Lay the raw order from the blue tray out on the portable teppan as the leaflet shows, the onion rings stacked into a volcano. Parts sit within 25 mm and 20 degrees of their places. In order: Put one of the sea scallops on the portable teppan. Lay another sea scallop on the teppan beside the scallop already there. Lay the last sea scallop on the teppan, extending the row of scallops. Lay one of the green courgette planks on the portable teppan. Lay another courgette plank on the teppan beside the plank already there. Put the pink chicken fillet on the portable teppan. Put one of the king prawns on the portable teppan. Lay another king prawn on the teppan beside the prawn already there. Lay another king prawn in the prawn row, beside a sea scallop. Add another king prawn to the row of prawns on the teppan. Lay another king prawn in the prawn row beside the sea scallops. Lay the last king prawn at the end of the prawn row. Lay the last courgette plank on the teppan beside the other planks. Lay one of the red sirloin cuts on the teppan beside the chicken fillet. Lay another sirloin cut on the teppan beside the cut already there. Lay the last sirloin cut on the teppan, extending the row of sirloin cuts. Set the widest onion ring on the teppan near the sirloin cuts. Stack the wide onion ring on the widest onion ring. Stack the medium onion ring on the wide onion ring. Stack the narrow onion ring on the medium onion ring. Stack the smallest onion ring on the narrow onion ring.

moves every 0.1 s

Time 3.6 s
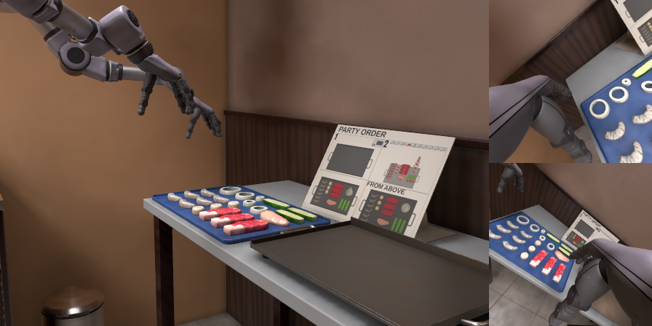C509 R449517550500600500586500551096t515488623i526605624m505606625r484606622l460602603e385447470 L463546671500600500414500449096t515512623i526395624m505394625r484394622l460398603e362483648

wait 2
Rr501490501l500498501
Rr504458494l505476507
Rr505437467l511447495
Rr503450447l512440467
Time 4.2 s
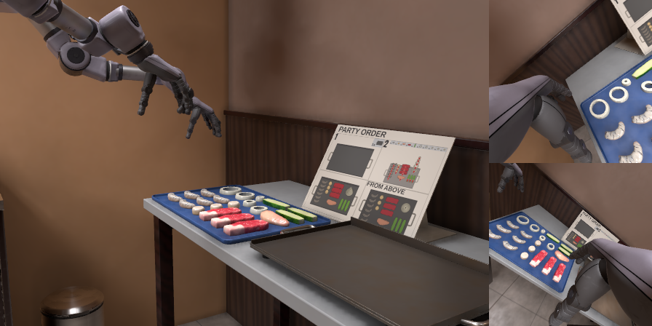C509 R449517550500600500586500551096t515488623i526605624m505606625r488562613l466574609e385447470 L463546671500600500414500449096t515512623i526395624m505394625r484394622l460398603e362483648

Rr501479458l507463454
Rr500496480l501490466
Rr500499493l499502485
Rr500500495l500501494
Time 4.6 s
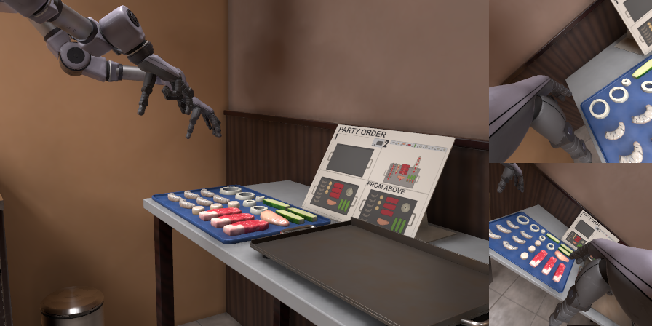C509 R449517550500600500586500551096t515488623i526605624m505606625r489539570l473538563e385447470 L463546671500600500414500449096t515512623i526395624m505394625r484394622l460398603e362483648

R504500505500499500500t500503501i500497501m500496500r500501496 L497498505501499499500
R509500515500496500500t500507501i499493501m500493500 L492496513502497499500
R513500527500493500500t500510501i499490501m500490500 L486494523503496498500
R518500536500490500500t500511501i499490500m500490500 L482490530505494497500
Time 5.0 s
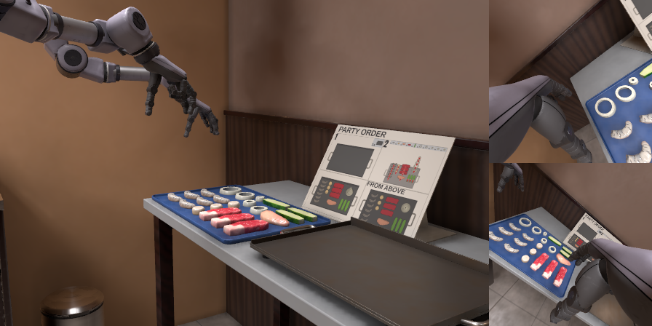C509 R452517556500600500583500555089t515495624i525598626m505599625r489540566l473538560e377467481 L460545676502600503416503446096t515512623i526395624m505394625r484394622l460398603e358485648

R522500543500488500500t500510500i499490500m500489500 L477487532506493496500
R524500548500487500500t500510500i499490500m500489500 L473484534507493496500
R525499548499486499500t500511500i499490500m500489500 L471481532507494496500
R526499549500486499500t500502500i500501500m500498500 L469479530507494496500
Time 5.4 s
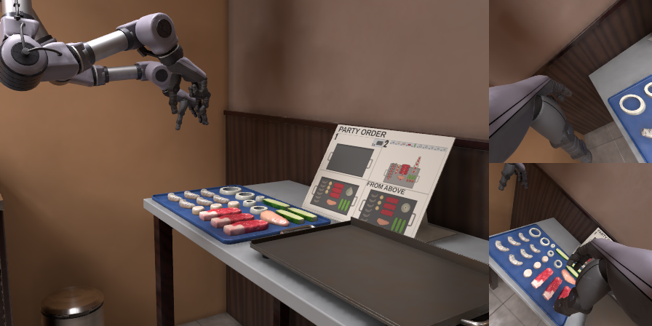C509 R462517575500600500571500570063t515508625i524585626m505585625r489540566l473538560e381493515 L450538691507599513422514439096t515512623i526395624m505394625r484394622l460398603e347492649

R525501548500487499500t500511499i500497499m500495499r500500499l500500499 L468478526507494496500
R526503548500486499500t500499500i500500499m500499500r500500501 L466476523508494496500
R525509547500485500500t500502500i500496500m500495500r500500501 L465473521508495496500
R523518543500485500500t500504500i500497500m500498500r500500501 L465472517508495497500
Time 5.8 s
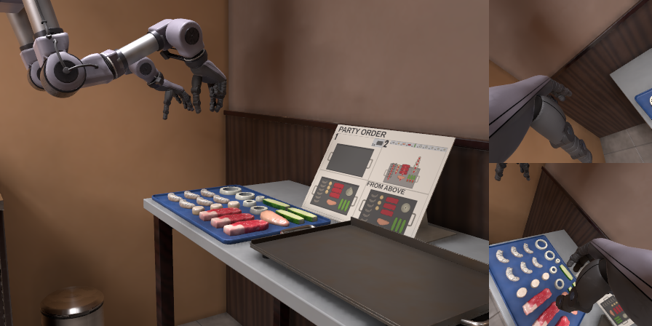C509 R473519596499600500555500583056t515511625i524583625m505582625r489540566l473538559e392496544 L436527701512596524429526435096t515512623i526395624m505394625r484394622l460398603e334497649

R520529538500484499500t501522497i499489500m500491499r500500497l500500499 L464470514508495497500
R516539530500484499500t500501500i500498500m500499500r500500499l500500501 L464468510508496496500
R512546521500485499500t500495500l500500501 L465468507508497496500
R508547513500488499500i500503500 L467469504508498497500
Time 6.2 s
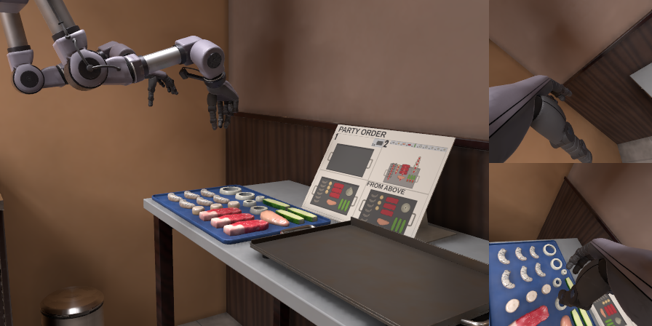C509 R480534610499600500534500594045t515518624i523578625m505578625r489540565l473538560e400493557 L421514707516592536434537435096t515512623i526395624m505394625r484394622l460398603e321499648

R505544507500491499500r500500501 L471471501507498497500
R502537502500495499500 L477476499505499497500
R500524499500498499500 L485484499503499498500
R500511499
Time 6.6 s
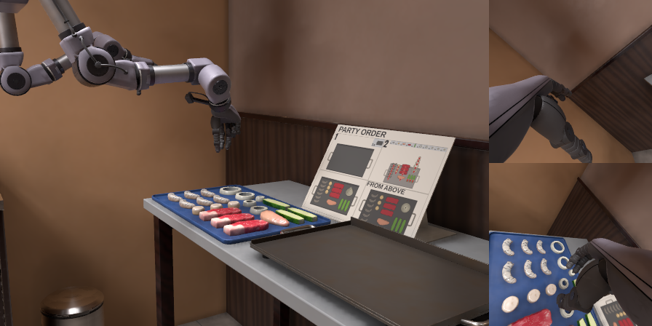C509 R481549612500600500525500597050t515514624i523579625m505579625r489540566l473538560e403491560 L411503707520588544437545437096t515512623i526395624m505394625r484394622l460398603e311500648

L499498500
R501500499
L500500500
hold
hold
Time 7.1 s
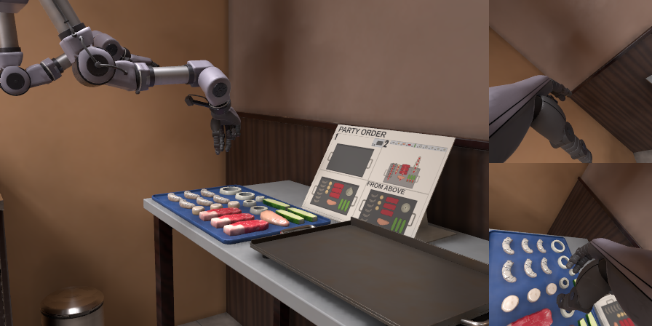C509 R481550612500600500525500597050t515514624i523579625m505579625r489540566l473538560e403491560 L410503707519588544437545437096t515512623i526395624m505394625r484394622l460398603e311500648

R500503500 L500503500
R500508500e500509500 L500509500e500509500
R500515500e500517500 L500515500e501517500
R499521499e500521500 L500521500e500521500
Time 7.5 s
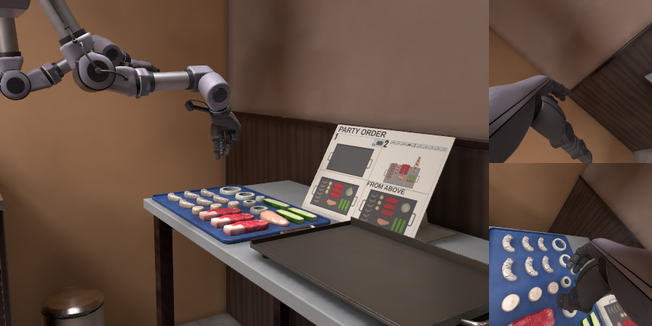C509 R481555611500600500525500597050t515514624i523579625m505579625r489540566l473538560e403495560 L410508707519588544437545437096t515512623i526395624m505394625r484394622l460398603e311504648

R500525500e501520501 L500525500e499520499
R500526500e501520501 L500526500e498521499
R500523500e500521501 L500523500e499521499
R500520500e500521500 L500521500e500521500
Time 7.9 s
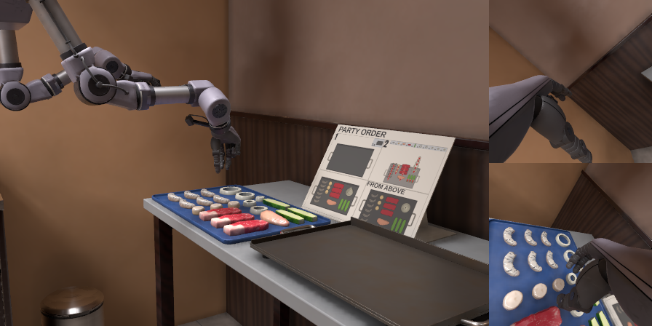C509 R481565611500600500525500597050t515514624i523579625m505579625r489540566l473538560e403503560 L410518707519588544437545437096t515512623i526395624m505394625r484394622l460398603e311512648

R500520500e500521500 L500521500e500521500
R500520500e500521500 L500519500e500521500
R500520500e500521500 L500519500e501521500
R500520500e500521500 L500520500e500521500
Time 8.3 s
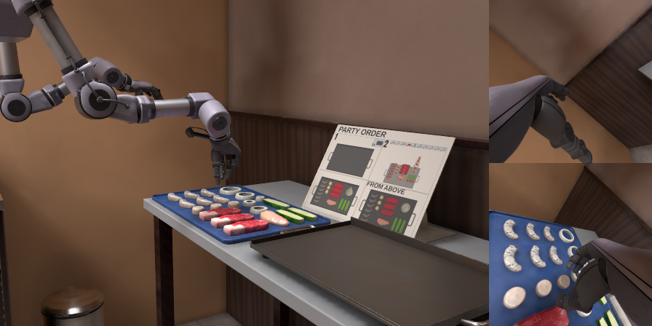C509 R481574612500600500525500597050t515514624i523579625m505579625r489540566l473538560e403512560 L410527707519588544437545437096t515512623i526395624m505394625r484394622l460398603e311521648

R500521500e500520500 L500521500e500521500
R500520500e500520500 L500520500e500521500
R500520500e500520500 L500520500e500521500
R500520500e500521500 L500520500e500521500
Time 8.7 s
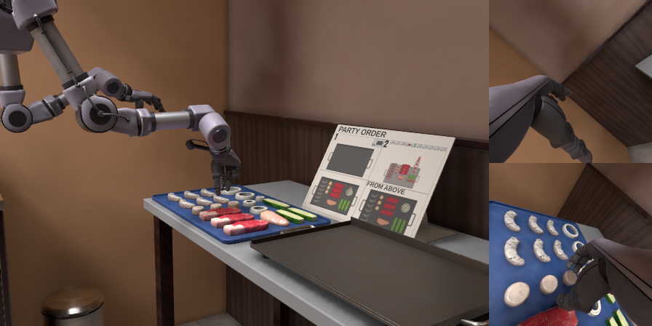C509 R481583611500600500525500597050t515514624i523579625m505579625r489540566l473538560e403521560 L410535707519588544437545437096t515512623i526395624m505394625r484394622l460398603e311530648

R500520500e500521500 L500520500e500521500
R500515500e500521500 L500516500e501521501
R500509500e500516499 L500509500e502516502
L500504500
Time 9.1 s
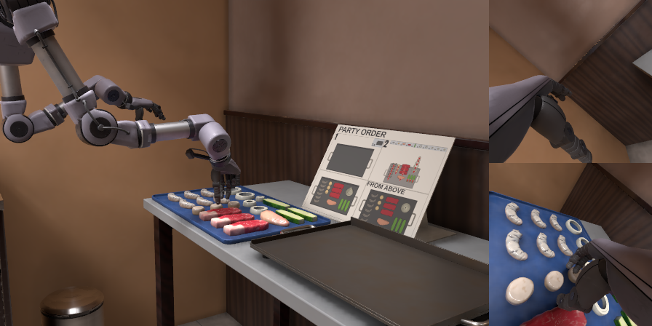C509 R481589611500600500525500597050t515514624i523579625m505579625r489540566l473538560e403530560 L410541707519588544437545437096t515512623i526395624m505394625r484394622l460398603e311538648

R501501500
hold
R500501500
hold
R497502501
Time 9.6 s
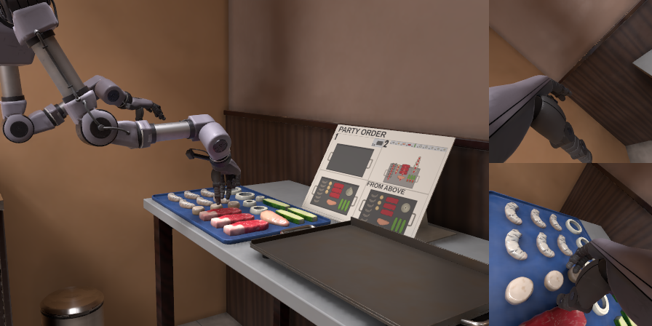C509 R482589611500600500525500597050t515514624i523579625m505579625r489540566l473538560e403530560 L410541707519588544437545437096t515512623i526395624m505394625r484394622l460398603e311538648

R489506503
R484511503t500503500i500498500m500498500
R488515502t500506500i500495500m500495500
R497515501
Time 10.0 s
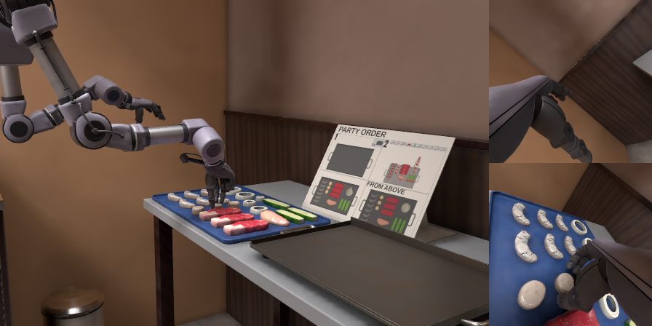C509 R477593612500600500525500597046t515517624i523577625m505577625r489540566l473538560e399531560 L410541707519588544437545437096t515512623i526395624m505394625r484394622l460398603e311538648

R501512500t500504500i500495500m500495500
R500507500t500504500i500495500m500495500
Ri500495500m500495500
Rt500503500i500495500m500495500
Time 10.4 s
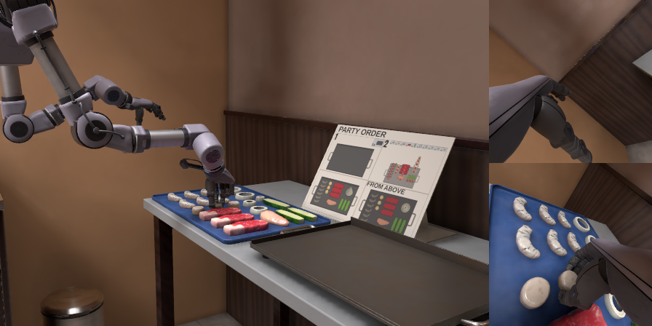C509 R477596613500600500525500597035t515521624i523571625m505571625r489540566l473538560e400531561 L410541707519588544437545437096t515512623i526395624m505394625r484394622l460398603e311538648

Rt500499500i500495500m500501500
Ri500495500m500501500
Rt500503500i500499500m500498500
R500499500t500508499m500496499r500500497l500500498
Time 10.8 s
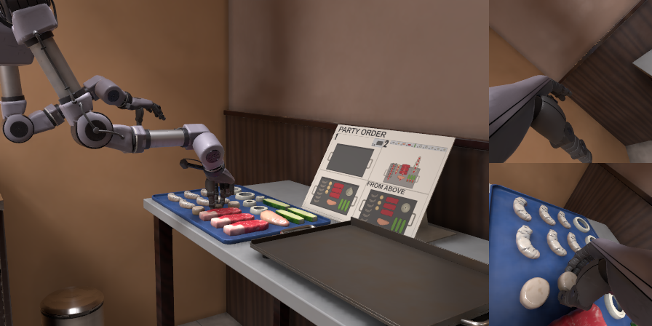C509 R477596613500600500525500597034t515520624i522568626m505570625r489540566l473538560e400531561 L410541707519588544437545437096t515512623i526395624m505394625r484394622l460398603e311538648

R500496500t500507499
R500490500i500498499r500500497l500500497
R500480500i500497499m500497499r500500497
R500471500t501505499m500496499l500500498
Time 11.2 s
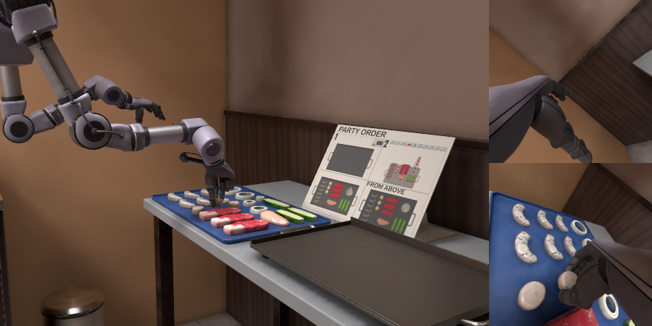C509 R477590613500600500525500597032t515522624i522568625m505569625r489540562l473538557e399531560 L410541707519588544437545437096t515512623i526395624m505394625r484394622l460398603e311538648

R501463500r500501498l500501498
R501465500t501506499i500497499r500501498
R500478500t500507499i500496499l500501498
Rt500508499r500501498l500501498
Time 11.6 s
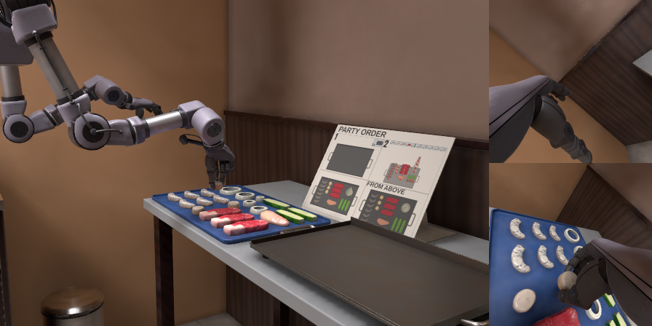C509 R477578613500600500525500597031t515522624i522568625m505569625r488541559l473539554e398532559 L410541707519588544437545437096t515512623i526395624m505394625r484394622l460398603e311538648

hold
Rm500496499r500501498l500500499
R501500500l500500499
hold
R501500500
hold
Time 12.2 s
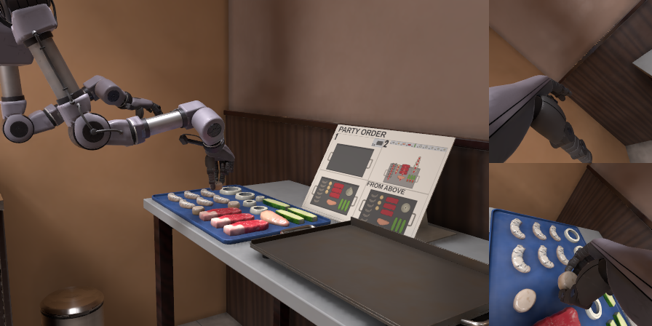C509 R477578613500600500525500597031t515523624i522568625m505569625r488542557l472539552e399532559 L410541707519588544437545437096t515512623i526395624m505394625r484394622l460398603e311538648

hold
hold
B500499500
B502494499
B504485498
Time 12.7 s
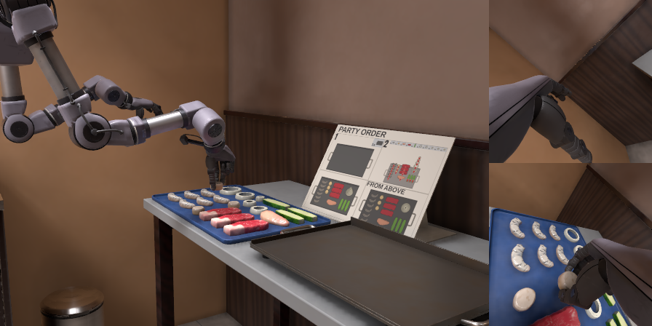C509 R478578612500600500526500597031t515523624i522568625m505569625r488542557l472539552e399532559 L411541706519588544437545437096t515512623i526395624m505394625r484394622l460398603e312538647

B507475497
B509466495
R501500499 B511458494
B513451493
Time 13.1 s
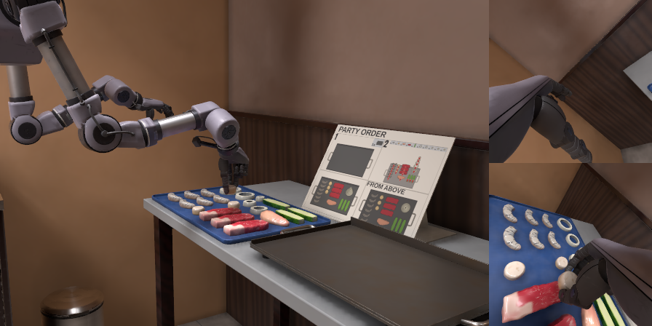C509 R489578598500600500527500596031t515523624i522568625m505569625r488542557l472539552e409532548 L424541694520588543436545438096t515512623i526395624m505394625r484394622l460398603e322538638

B515444492
B516439492
B517435492
B517434491
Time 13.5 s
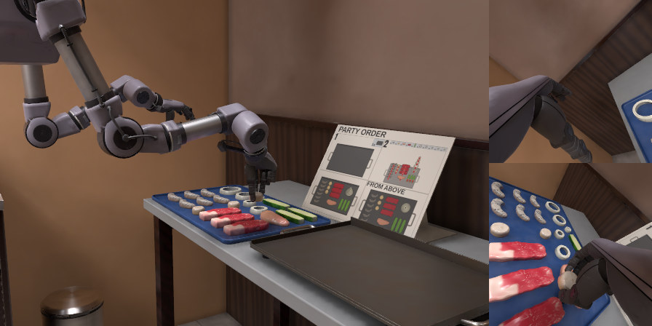C509 R509578575500600500529500596031t515523624i522568625m505569625r488542557l472539552e426532528 L446541672521588543435545439096t515512623i526395624m505394625r484394622l460398603e342538619

B518433490
B518434491
B517435491
B516436491
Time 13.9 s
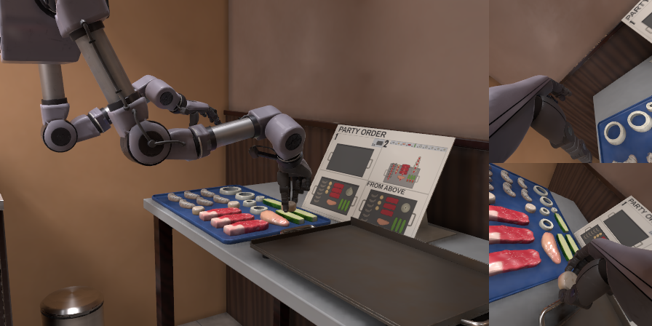C509 R530578549500600500532500595031t515523624i522568625m505569625r488542557l472539552e445532504 L469541648522588542433545441096t515512623i526395624m505394625r484394622l460398603e364538598

L500500499 B515441492
B514448493
B513454494
B510462495
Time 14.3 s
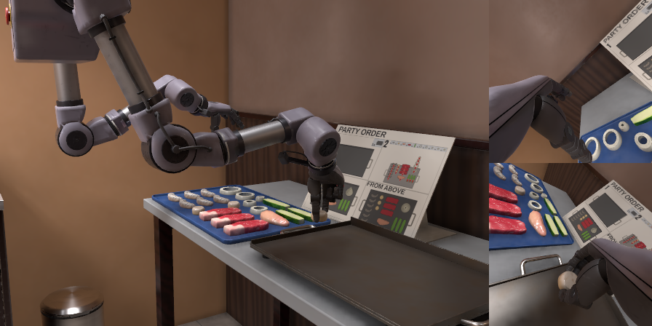C509 R545578528500600500534500594031t515523624i522568625m505569625r488542557l472539552e461532485 L487541629523588542432545442096t515512623i526395624m505394625r484394622l460398603e381539580

B507472496
B505480497
B503489498
hold
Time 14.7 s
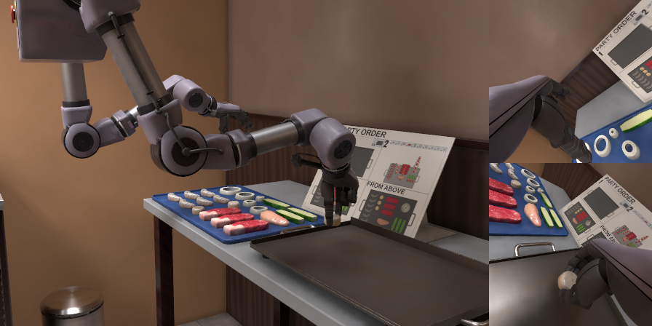C509 R550578521500600500535500594031t515523624i522568625m505569625r488542557l472539552e466532477 L493541622523588542432545443096t515512623i526395624m505394625r484394622l460398603e388539573

hold
hold
hold
hold
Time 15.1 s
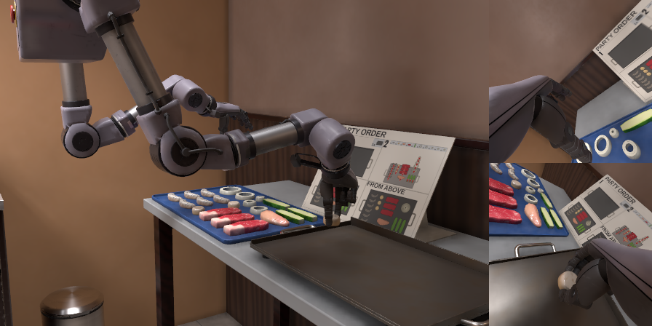C509 R550578522500600500535500594031t515523624i522568625m505569625r488542557l472539552e466532477 L492541622523588542432545443096t515512623i526395624m505394625r484394622l460398603e388538573

hold
hold
R505496493500498500500
R511494485500496500500
R516501477500495500500
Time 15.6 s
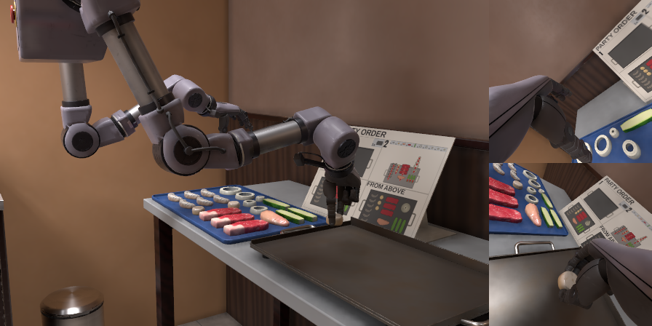C509 R552577519500600500532500595031t515523624i522568625m505569625r488542557l472539552e469531474 L492541623523588542432545443096t515512623i526395624m505394625r484394622l460398603e388538573

R516512476500494500500
R511519484500495500500
R505522493500497500500
R501522499
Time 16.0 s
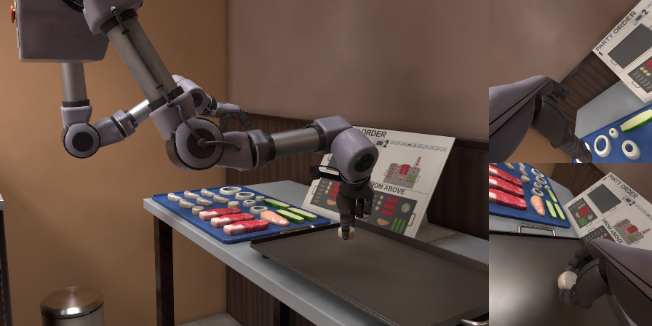C509 R556584512500600500525500597031t515523624i522568625m505569625r488542557l472539552e475528470 L492541622524588542432545443096t515512623i526395624m505394625r484394622l460398603e388538573

R500518500
R500512500
R500508500t501506499i500498500m500497500
R500504500t500502500i500499500m500499500
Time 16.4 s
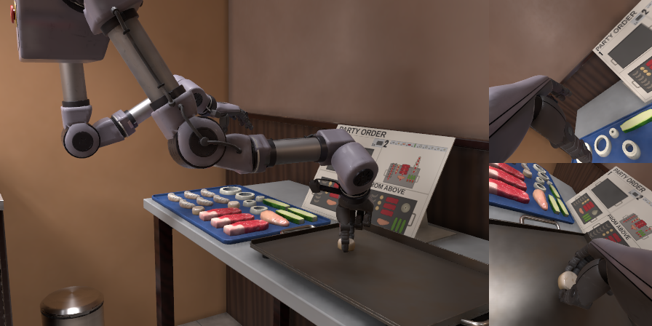C509 R556590512500600500525500597031t515523624i522568625m505569625r488542557l472539552e476527471 L492541622523588542432545443096t515512623i526395624m505394625r484394622l460398603e388538573

R500502500t500499500i500500499m500500499
Ri500501500m500501500
R500498500t500499500m500501500
R500488500t500499500i500501500m500501500
